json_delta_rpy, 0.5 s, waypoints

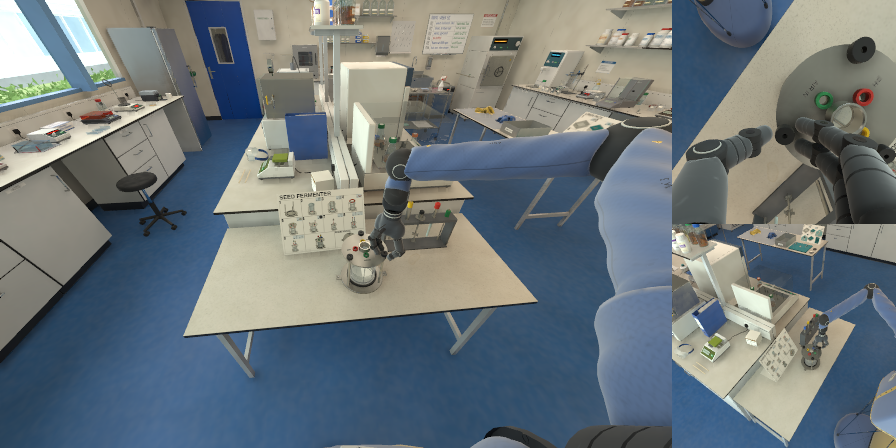R 701 -269 1004, 0 0 -100, 81 58 0, 29, tips 0 -27 176, 15 24 177, -15 25 178. Base. Camera 142 -17 1642, 76 -9 -65, -12 -99 0

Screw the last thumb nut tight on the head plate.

{"arm": {"position": {"x": 1.6, "y": -1.3, "z": -0.6}, "rotation": {"roll": 0.2, "pitch": 0.0, "yaw": 54.6}, "thumb": {"thumb_x": 0.0, "thumb_y": -0.4, "thumb_z": -0.1}, "index": {"index_x": 0.0, "index_y": 0.3, "index_z": 0.0}, "middle": {"middle_x": 0.0, "middle_y": -0.7, "middle_z": 0.0}}, "base": {"forward": -0.5, "left": 0.3, "turn_left": 0.0}}
